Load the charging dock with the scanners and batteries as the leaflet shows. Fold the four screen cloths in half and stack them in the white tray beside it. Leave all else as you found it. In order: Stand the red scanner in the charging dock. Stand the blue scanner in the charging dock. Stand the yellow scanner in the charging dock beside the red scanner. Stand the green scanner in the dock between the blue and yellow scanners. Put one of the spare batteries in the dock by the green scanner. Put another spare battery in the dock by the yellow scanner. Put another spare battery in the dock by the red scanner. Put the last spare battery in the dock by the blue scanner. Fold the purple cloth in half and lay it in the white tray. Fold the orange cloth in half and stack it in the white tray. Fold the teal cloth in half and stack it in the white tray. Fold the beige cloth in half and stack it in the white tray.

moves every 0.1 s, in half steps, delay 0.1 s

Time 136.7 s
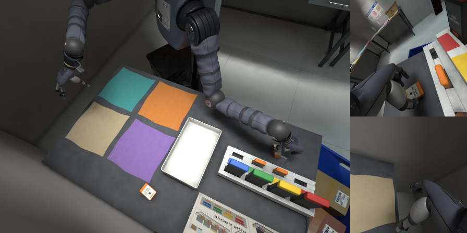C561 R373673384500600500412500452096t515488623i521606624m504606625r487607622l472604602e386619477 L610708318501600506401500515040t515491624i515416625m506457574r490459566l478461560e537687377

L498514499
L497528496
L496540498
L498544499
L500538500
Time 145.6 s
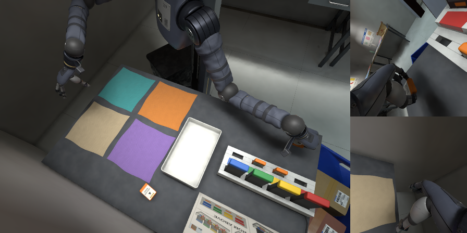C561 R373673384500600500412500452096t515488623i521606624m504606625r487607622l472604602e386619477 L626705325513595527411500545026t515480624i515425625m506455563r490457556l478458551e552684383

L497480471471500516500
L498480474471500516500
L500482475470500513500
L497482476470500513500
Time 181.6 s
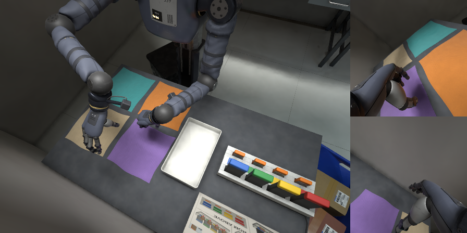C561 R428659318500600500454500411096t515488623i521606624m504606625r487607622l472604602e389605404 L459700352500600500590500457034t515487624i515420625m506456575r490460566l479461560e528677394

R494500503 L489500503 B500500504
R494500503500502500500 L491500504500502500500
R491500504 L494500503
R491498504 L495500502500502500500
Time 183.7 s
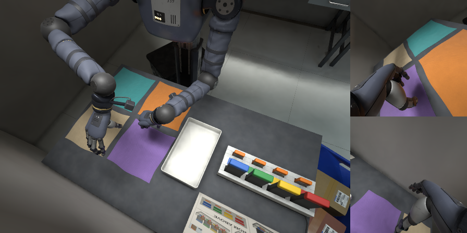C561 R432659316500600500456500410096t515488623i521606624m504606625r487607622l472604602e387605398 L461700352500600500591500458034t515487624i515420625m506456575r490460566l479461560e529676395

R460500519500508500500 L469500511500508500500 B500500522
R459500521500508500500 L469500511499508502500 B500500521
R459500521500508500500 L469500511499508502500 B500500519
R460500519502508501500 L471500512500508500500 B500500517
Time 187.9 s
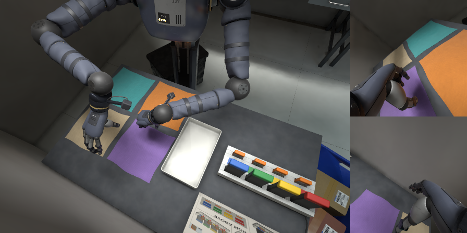C561 R429659317500600500455500411096t515488623i521606624m504606625r487607622l472604602e381604395 L459700352500600500590500457034t515487624i515420625m506456575r490460566l479461560e553653366

R469500515500506500500 L477500508500506500500 B500500521
R466500516500506500500 L475500509500506500500 B500500523
R465500518500508500500 L472498510500508500500 B500500523
R462500520500508500500 L470498509500508500500 B500500523
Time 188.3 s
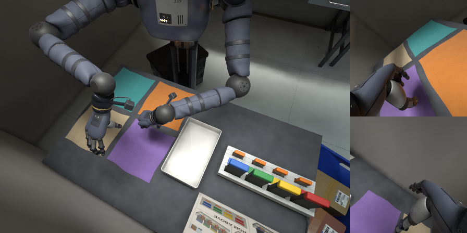C561 R432659316500600500456500410096t515488623i521606624m504606625r487607622l472604602e381604391 L461700352500600500591500459034t515487624i515420625m506456575r490460566l479461560e554653369

R459500521500508500500 L469500511500508500500 B500500522
R457500520502508501500 L468500512500508500500 B500500521
R457500520502508501500 L468500512499510502500 B500500519
R460498519500508500500 L471500512499508502500 B500500517
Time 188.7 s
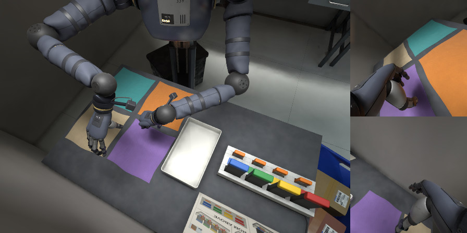C561 R432659316500600500457500410096t515488623i521606624m504606625r487607622l472604602e380604389 L461700351501600500591500459034t515487624i515420625m506456575r490460566l479461560e553652371

R465498518500508500500 L475500509500506500500 B500500514
R469500515500508500500 L477500508498506499500 B500500511
R473500512500506500500 L478498506500506500500 B500500508
R478500511500504500500 L484500505500504500500 B500500505
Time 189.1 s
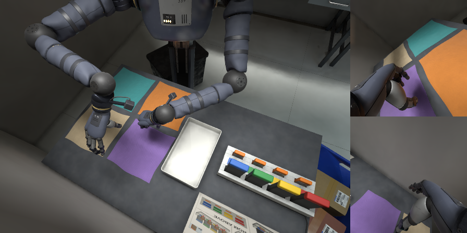C561 R431659317500600500455500411096t515488623i521606624m504606625r487607622l472604602e378604389 L460700352500600500591500458034t515487624i515420625m506456575r490460566l479461560e551652373

R482500508 L486500504500504500500
R487500507500502500500 L490500506
R490500506 L493498505500502500500
R494500503500502500500 L494500503
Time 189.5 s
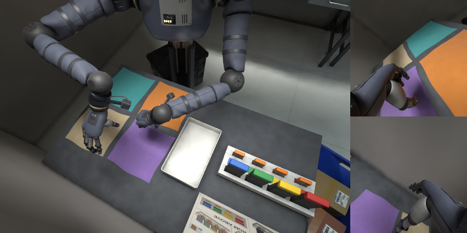C561 R428659318500600500454500411096t515488623i521606624m504606625r487607622l472604602e376604391 L458700352500600500590500457034t515487624i515420625m506456575r490460566l479461560e549652374

L497500501
hold
hold
hold
Lt500501501i500497501m500500502
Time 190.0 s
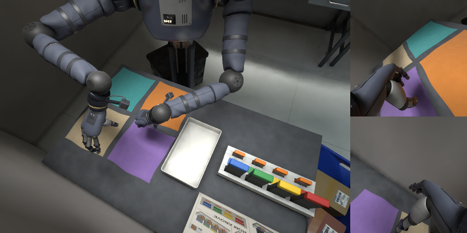C561 R427659318500600500453500412096t515488623i521606624m504606625r487607622l472604602e375604392 L457700353500600500590500456034t515487624i515420625m506456575r490460566l479461560e548651374

Lt500508501i502492501m499497517
Lt501514501i505481500m498484538
Lt501518499i507482499m499452546
Lt500517498i506484498m501441533
Lt500512498i504492498m502455512
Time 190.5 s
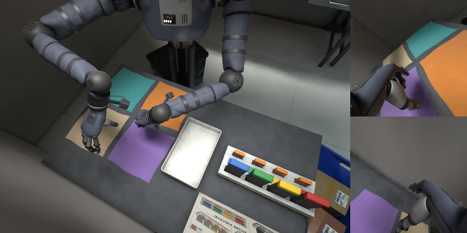C561 R427659318500600500453500412096t515488623i521606624m504606625r487607622l472604602e375604392 L457700353500600500590500456064t515500625i520402626m504441613r490460566l479461560e548651374

Li502496499m502478501
hold
Lm500497500
hold
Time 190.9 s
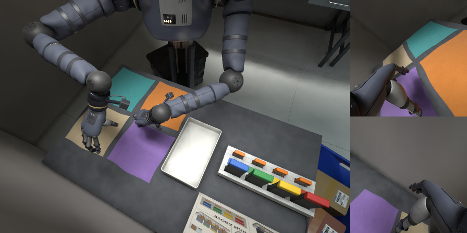C561 R427659318500600500453500412096t515488623i521606624m504606625r487607622l472604602e375604392 L457700353500600500590500456096t515512623i524396625m507395626r490460566l479461560e548651374

Ri501500500m501500500r500484501l500495502
Ri502500500r500456492l502471507
Rm502500500r502438465l506442491
Ri502500500r503452448l507441463
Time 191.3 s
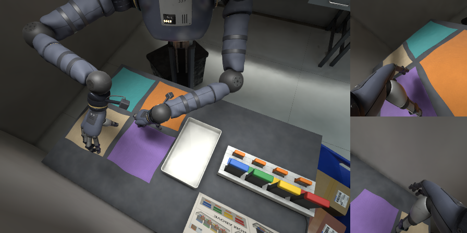C561 R427659318500600500453500412096t515488623i522605624m505606625r487588622l472595606e375604392 L457700353500600500590500456096t515512623i524394624m506394626r490460566l479461560e548651374

Rr503478457l505466455
Rl501493468
Rl500501487
Rr500500496l500500494
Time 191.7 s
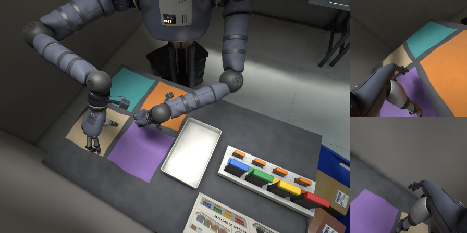C561 R427659318500600500453500412096t515488623i524605624m506606625r490540570l479539565e375604392 L457700353500600500590500456096t515512623i524394624m506394626r490460566l479461560e548651374

hold
R501500498499504497500
R502502496499508493500
R505504496500512488500
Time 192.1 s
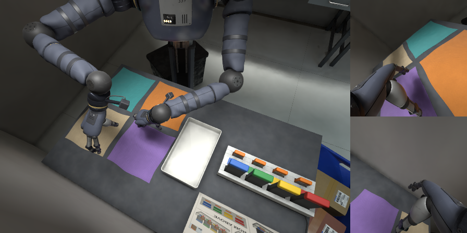C561 R427659318501600500452500412096t515488623i524605624m506606625r491540567l478539559e375604391 L457700353500600500590500456096t515512623i524394624m506394626r490460566l479461560e548651374

R506506494497518485500
R507508490497522480500
R508508489496528477500e506502494
R509510487498532474500e506502494
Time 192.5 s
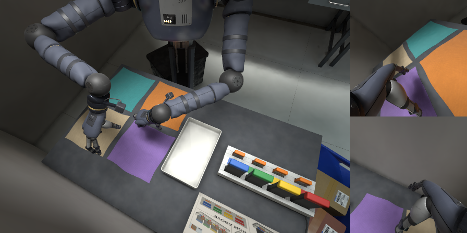C561 R429660317512599498442505419096t515488623i524605624m506606625r491540567l478539559e376605391 L457700353500600500590500456096t515512623i524394624m506394626r490460566l479461560e548651374

R510510485497538471500e506504494
R509512484498542467500
R508512481497546464500
R507512479498552462500e504514497
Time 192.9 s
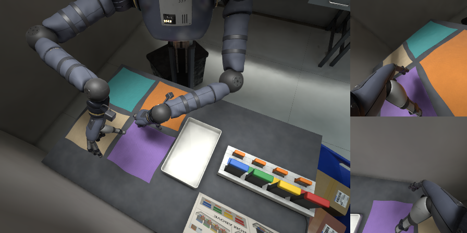C561 R431663313531595490425518437096t515488623i524605624m506606625r491540567l478539559e377607390 L457700353500600500590500456096t515512623i524394624m506394626r490460566l479461560e548651374

R507514479499556461500e508512493
R505514478500560459500e507514495
R503516477502566455500e506516497
R501518478504570455500e507516495
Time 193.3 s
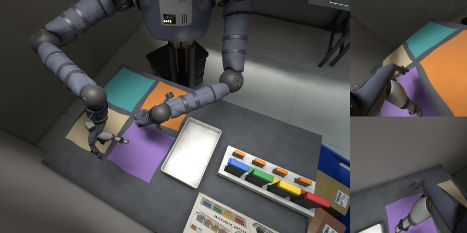C561 R433665308549582472414541470096t515488623i524605624m506606625r491540567l478539559e378610389 L457700353500600500590500456096t515512623i524394624m506394626r490460566l479461560e548651374

R497518476506572455500e511518492
R496522477506576455500e510518494
R493524480508580456500e509518496
R491526484511582456500e508520498
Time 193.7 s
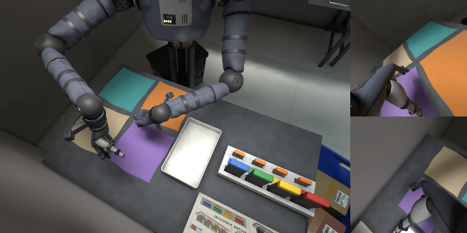C561 R433669302552566446429569516096t515488623i524605624m506606625r491540567l478539559e380613388 L457700353500600500590500456096t515512623i524394624m506394626r490460566l479461560e548651374

R492528486513582455500e507520499
R491530488515584456500e510522499
R489532492518586455500e510522499
R491532495519586456500e509522500
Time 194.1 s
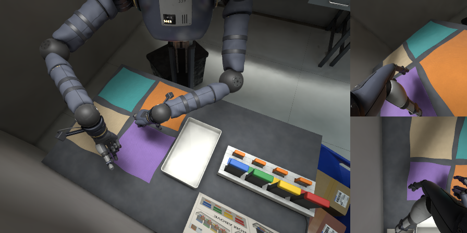C561 R431674298532558425477581553096t515488623i524605624m506606625r491540567l478539559e383618387 L457700353500600500590500456096t515512623i524394624m506394626r490460566l479461560e548652374

R491534500521584457500e507520499
R492534502524584461500
R495536504526582462500
R499534506526580462500
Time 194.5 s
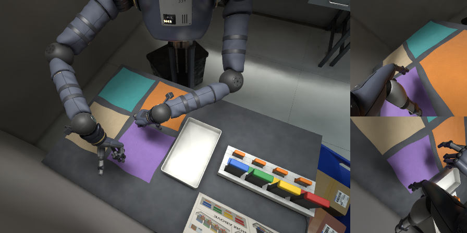C561 R427682297502565424539570560096t515488623i524605624m506606625r491540567l478539559e385622387 L457700353500600500590500456096t515512623i524394624m506394626r490460566l479461560e548652374

R502534508527578462500
R502530508529574463500
R504528509528570465500
R507526508527566467500
